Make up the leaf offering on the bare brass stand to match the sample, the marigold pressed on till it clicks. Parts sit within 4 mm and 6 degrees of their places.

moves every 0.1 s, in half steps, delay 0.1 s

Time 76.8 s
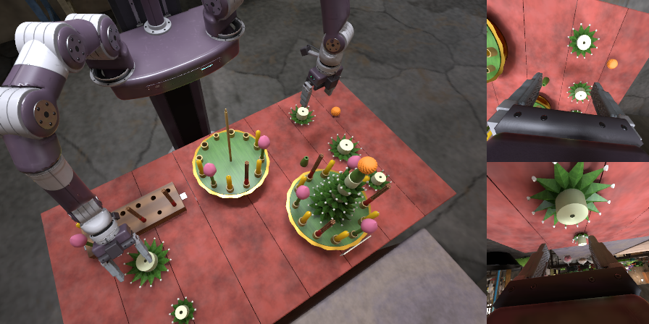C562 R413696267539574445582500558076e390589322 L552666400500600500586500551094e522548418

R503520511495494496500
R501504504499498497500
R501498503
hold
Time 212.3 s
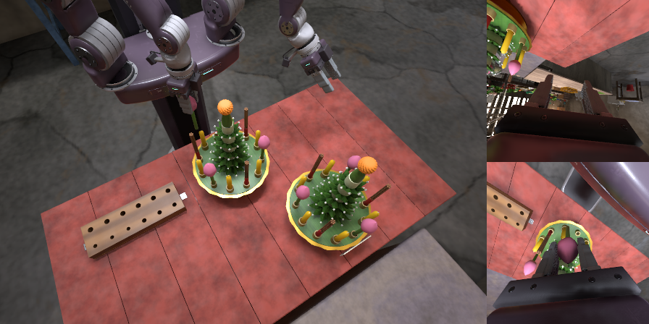C562 R450648377499600499526502597037e412536392 L562649399564568466547500588056e505543430

R555544505501488498500
R525538501
R504522501
hold
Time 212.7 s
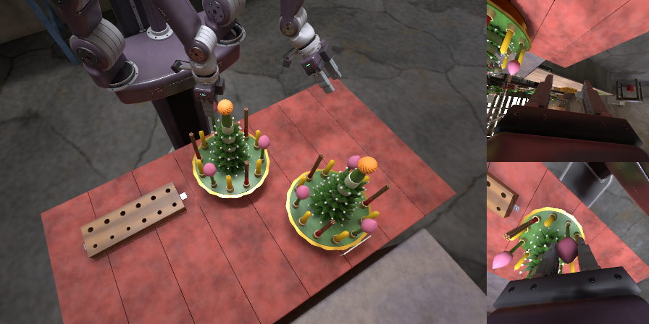C562 R465657380499600500517501599037e426542390 L563649399564568466547500588056e505544430

hold
hold
R500500500
hold
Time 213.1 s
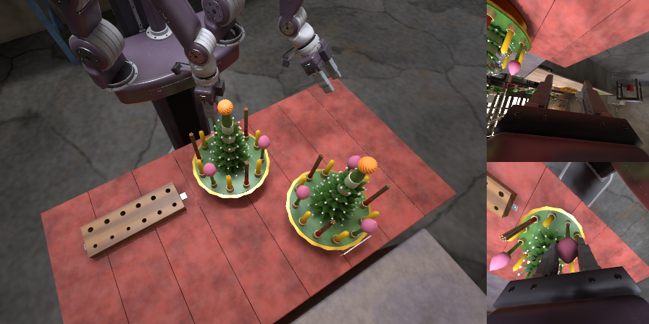C562 R465657380500600499517501599037e427542390 L562649399564568466547500588056e505544430

hold
hold
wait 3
R496512501500500500509
R493526502
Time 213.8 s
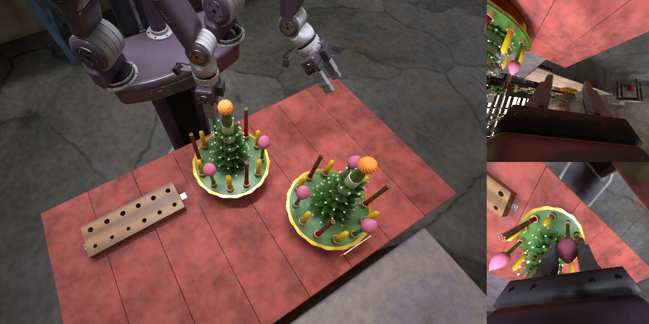C562 R465658380500600499517501599037e427543390 L562649399564568466547500588056e505544430

R496530501
R497528501
R498528499
R496526499
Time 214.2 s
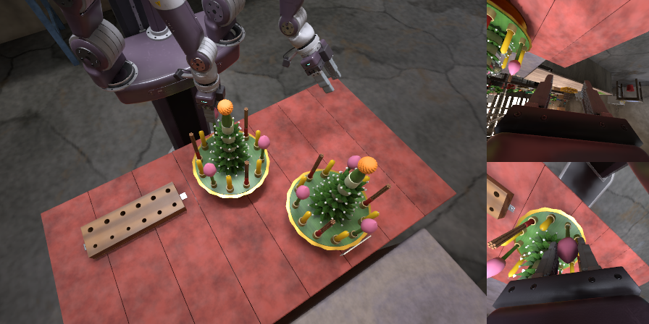C562 R464664380499600500517501599038e432546389 L562649399564568466547500588056e505544430

R496522499
R498518499
R498510499
hold
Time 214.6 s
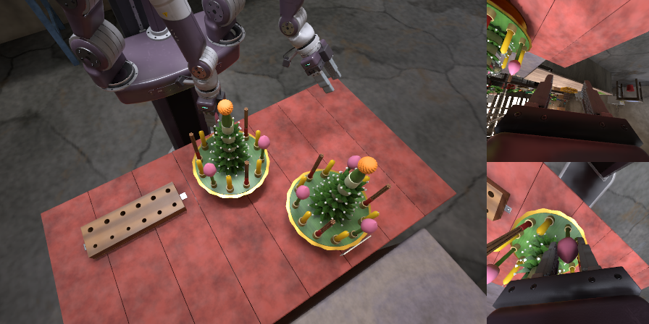C562 R464669380499600500517500599038e435549387 L562649399564568466547500588056e505544430

hold
R496500501500500500516
hold
hold
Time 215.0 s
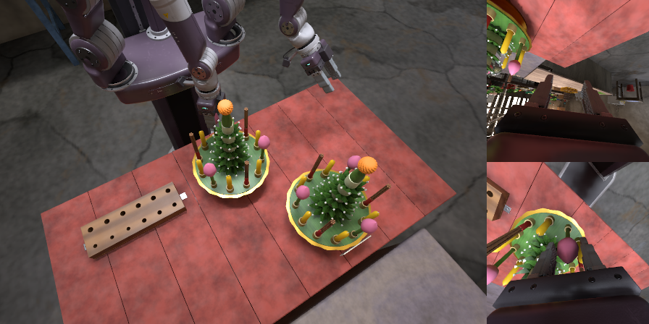C562 R464670380500600500517500599054e435549387 L562649399564568466547500588056e505544430

hold
R498488499
R498466499
R498440499
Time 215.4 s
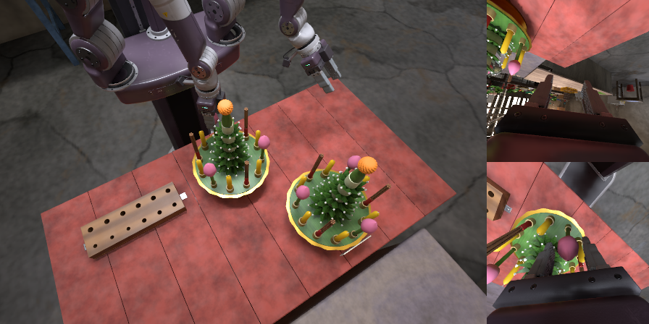C562 R464669380500600500517500599054e435549388 L562649399564568466547500588056e505544430

R496418501
R481412494
R455418484
R433430473502500501526
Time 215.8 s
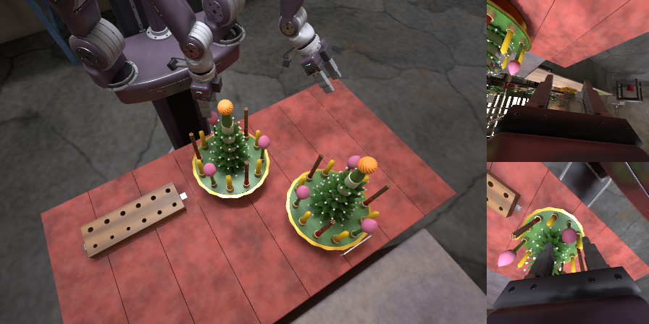C562 R463653379500600499517501599054e422540390 L562649399564568466547500588056e505544430

R421440465e417466512 Le498500499
R417448464499500502500
R418458466
R431472472
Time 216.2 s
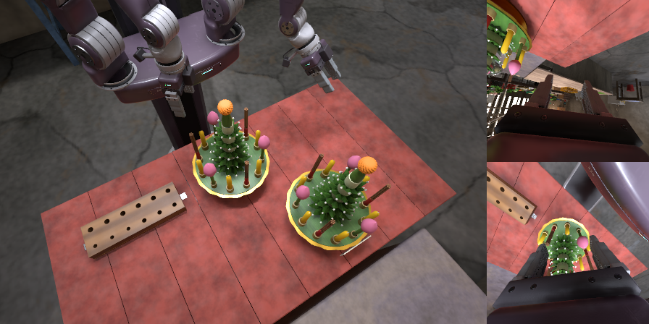C562 R446638372501600500517499599080e403533393 L562649399564568466547500588056e505544430

R452492481
R472504489
hold
R496500499
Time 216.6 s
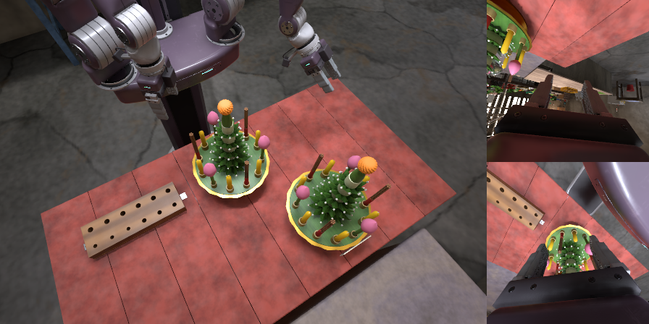C562 R437637368501600500517499599080e395532397 L562649399564568466547500588056e505544430

hold
hold
hold
hold
R496500499
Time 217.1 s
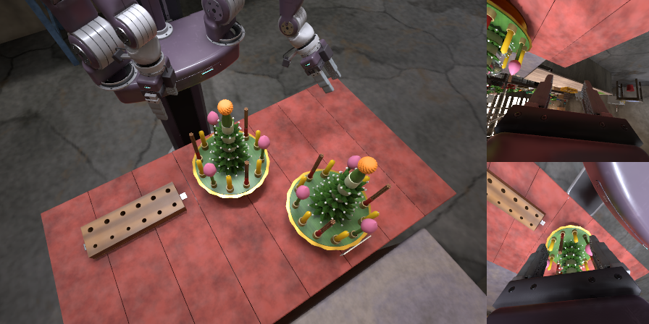C562 R437637368500600500517500599080e395532397 L562649399564568466547500588056e505544430

hold
hold
hold
hold
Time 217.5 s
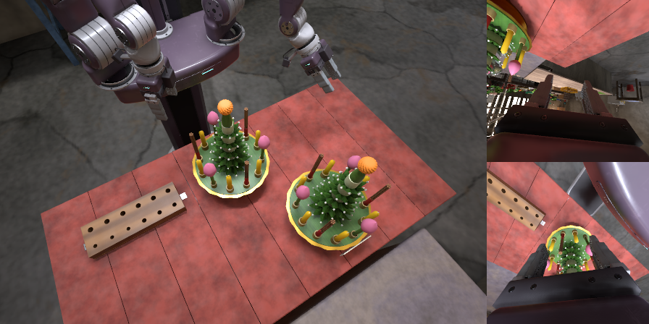C562 R436637368500600500517500599080e395532397 L562649399564568466547500588056e505544430

hold
hold
hold
hold
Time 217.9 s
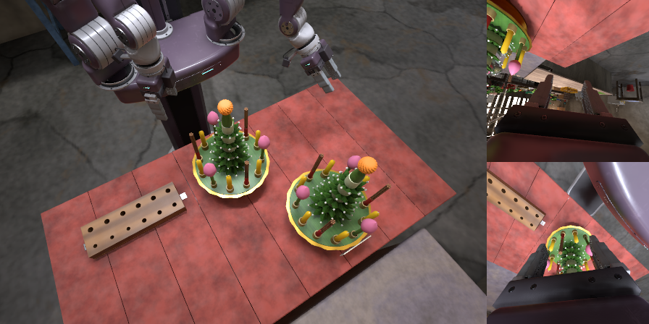C562 R436637368500600500517500599080e395532397 L562649399564568466547500588056e505544430

hold
hold
hold
hold
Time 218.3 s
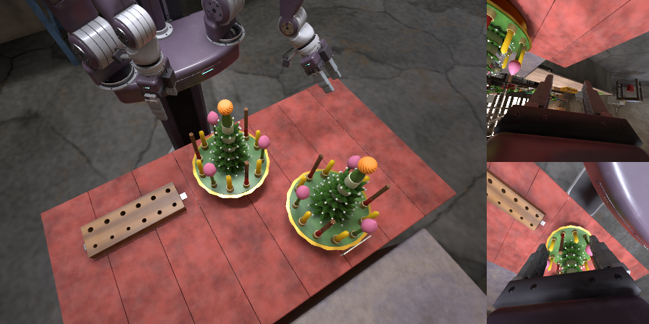C562 R436637368500600500517500599080e395532397 L562649399564568466547500588056e505544430

done
